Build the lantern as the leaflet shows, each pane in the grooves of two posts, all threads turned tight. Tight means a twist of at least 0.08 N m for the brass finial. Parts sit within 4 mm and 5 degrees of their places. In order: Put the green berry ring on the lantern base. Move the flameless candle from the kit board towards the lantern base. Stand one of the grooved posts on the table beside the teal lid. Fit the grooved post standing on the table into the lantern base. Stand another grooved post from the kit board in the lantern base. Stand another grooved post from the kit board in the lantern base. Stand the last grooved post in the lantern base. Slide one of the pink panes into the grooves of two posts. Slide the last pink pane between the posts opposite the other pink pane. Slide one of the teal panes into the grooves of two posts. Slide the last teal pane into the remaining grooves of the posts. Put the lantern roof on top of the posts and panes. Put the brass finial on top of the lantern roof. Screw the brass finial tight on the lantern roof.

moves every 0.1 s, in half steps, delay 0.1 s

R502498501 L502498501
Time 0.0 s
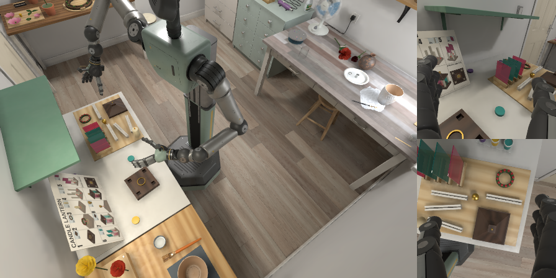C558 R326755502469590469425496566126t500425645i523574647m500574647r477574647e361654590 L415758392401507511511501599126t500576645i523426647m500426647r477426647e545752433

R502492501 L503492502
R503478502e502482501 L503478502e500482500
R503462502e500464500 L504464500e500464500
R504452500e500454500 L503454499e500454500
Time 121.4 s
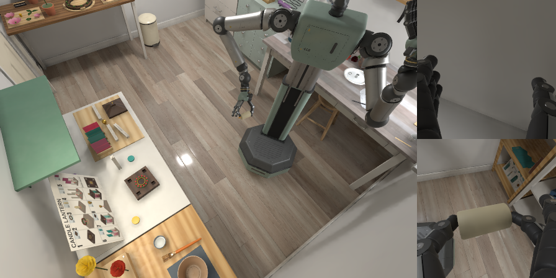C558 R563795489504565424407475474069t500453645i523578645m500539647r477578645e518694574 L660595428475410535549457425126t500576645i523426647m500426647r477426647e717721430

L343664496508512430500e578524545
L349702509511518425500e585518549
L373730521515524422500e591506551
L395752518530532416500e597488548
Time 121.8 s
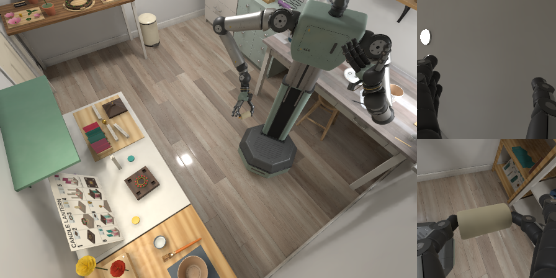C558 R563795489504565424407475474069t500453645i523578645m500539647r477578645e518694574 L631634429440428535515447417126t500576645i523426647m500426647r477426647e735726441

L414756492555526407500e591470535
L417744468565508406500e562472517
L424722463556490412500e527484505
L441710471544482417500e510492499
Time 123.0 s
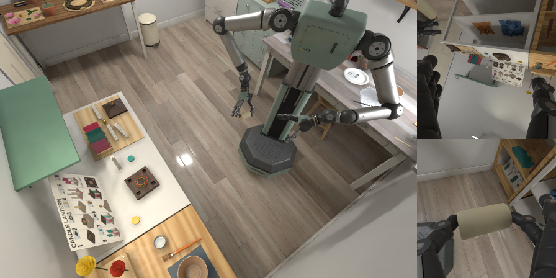C558 R563795489504565424407475474069t500453645i523578645m500539647r477578645e518694574 L609761435419559498516519403126t500576645i523426647m500426647r477426647e742726446

L541576529493494458500
L543566526491496462500
L541554521489496468500
L536540515490496475500
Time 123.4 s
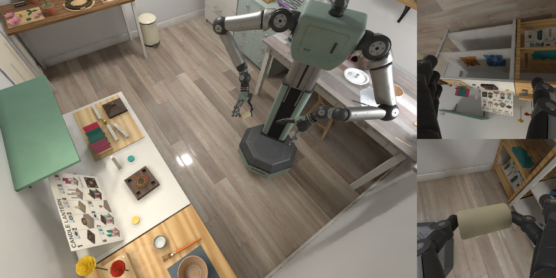C558 R563795489504565424407475474069t500453645i523578645m500539647r477578645e518694574 L618777440439579491524507403126t500576645i523426647m500426647r477426647e739727445

L531530510489498479500
L526522507492498483500
L519516507494498487500
L511508505495500492500
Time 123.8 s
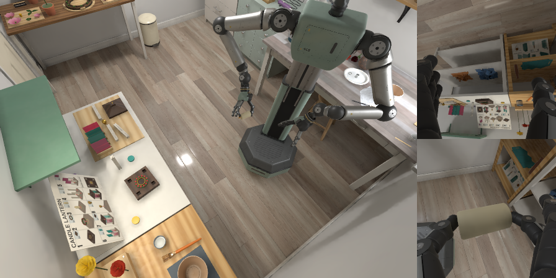C558 R563795489504565424407475474069t500453645i523578645m500539647r477578645e518694574 L623782441450585484526498403126t500576645i523426647m500426647r477426647e737728445

L506504501498500496500
hold
hold
hold
B501499500
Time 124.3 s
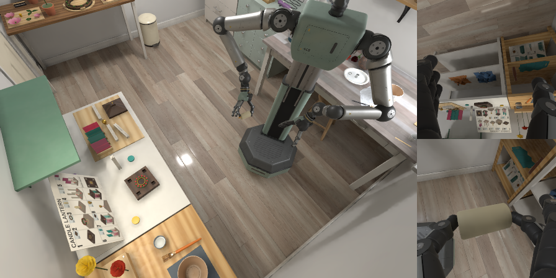C558 R563795489504565424407475474069t500453645i523578645m500539647r477578645e518694574 L624783441451586483526496404126t500576645i523426647m500426647r477426647e736729445

B504496500
B509491500
B513486500
B518481500
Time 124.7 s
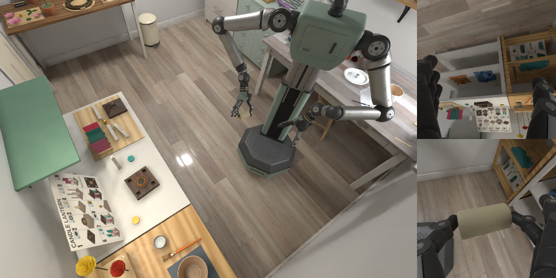C558 R559795487504565424407475474069t500453645i523578645m500539647r477578645e514694573 L620783440451586483526496404126t500576645i523426647m500426647r477426647e731729444

B522477500
B526473500
B529469500
B533466499
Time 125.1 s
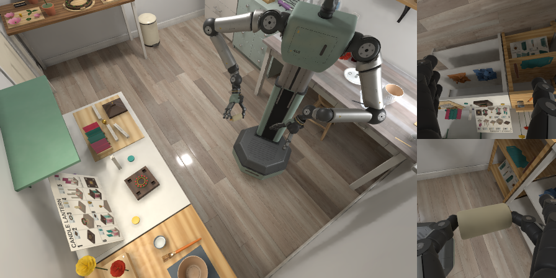C558 R544795482504565424407475474069t500453645i523578645m500539647r477578645e499694568 L604783435451586484526496403126t500576645i523426647m500426647r477426647e716729439

B536463499
B539459500
B542456500
B544454500
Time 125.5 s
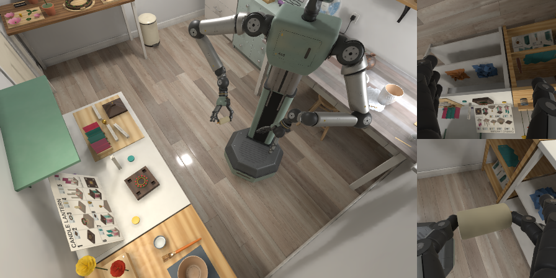C558 R517795474504565424407475474069t500453645i523578645m500539647r477578645e476694560 L578783426451586484526496403126t500576645i523426647m500426647r477426647e693729431

B546451499
B547450500
B549449500
B550448500
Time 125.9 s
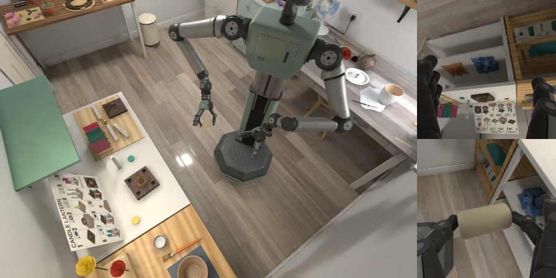C558 R488795464504565424407475474069t500453645i523578645m500539647r477578645e447694551 L549783417451586484526496403126t500576645i523426647m500426647r477426647e665729422

B550447499
B550447499
B550447500
B549449500
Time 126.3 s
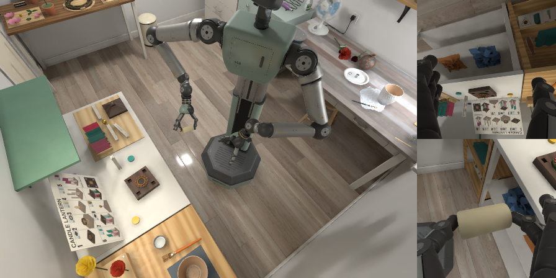C558 R457795455504565424407475474069t500453645i523578645m500539647r477578645e417694541 L518783407451586484526496403126t500576645i523426647m500426647r477426647e634729412

B548450500
B547450499
B545452500
B543455500
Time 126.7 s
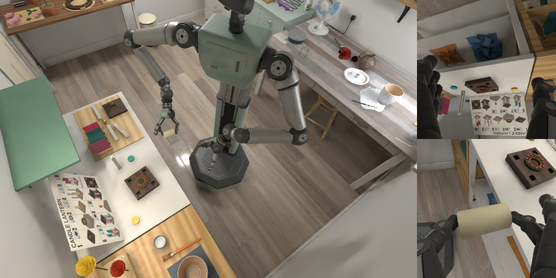C558 R430795446504565424407475474069t500453645i523578645m500539647r477578645e389694533 L490783398451586484526496403126t500576645i523426647m500426647r477426647e606729403

B540459500
B537461499
B533465500
B531468500
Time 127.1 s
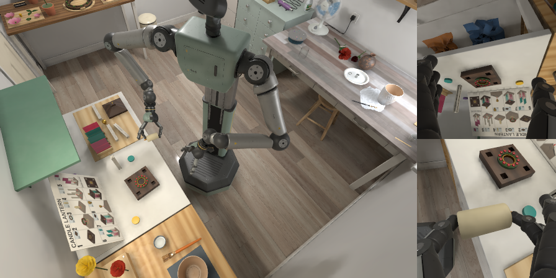C558 R410795439504565424407475474069t500453645i523578645m500539647r477578645e366694525 L471783392451586484525496403126t500576645i523426647m500426647r477426647e583729395

B526473500
B522476499
B519480500
B514485500
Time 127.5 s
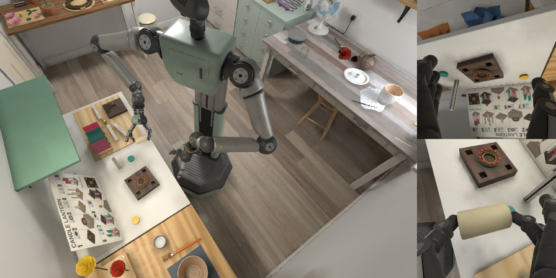C558 R396795435504565424407475474069t500453645i523578645m500539647r477578645e352694521 L457783387451586484525496403126t500576645i523426647m500426647r477426647e569729391

B510490500
B505495500
hold
hold
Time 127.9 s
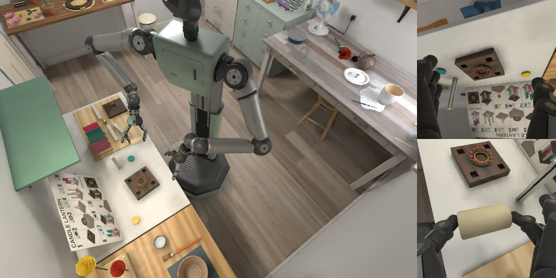C558 R392795434504565424407475474069t500453645i523578645m500539647r477578645e348694520 L453783386451586484525496403126t500576645i523426647m500426647r477426647e566729389

hold
hold
hold
hold
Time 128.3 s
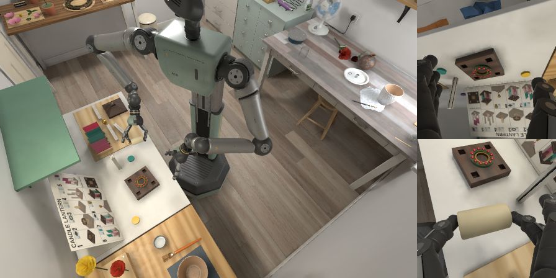C558 R393795434504565424407475474069t500453645i523578645m500539647r477578645e349694520 L453783386451586484525496403126t500576645i523426647m500426647r477426647e566729389

hold
hold
hold
R503510502
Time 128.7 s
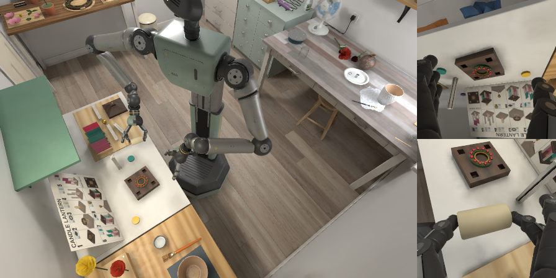C558 R393795434504565424407475474069t500453645i523578645m500539647r477578645e349694520 L453783386451586484525496403126t500576645i523426647m500426647r477426647e566729389

R503526502
R502542504
R504554505
R506560506
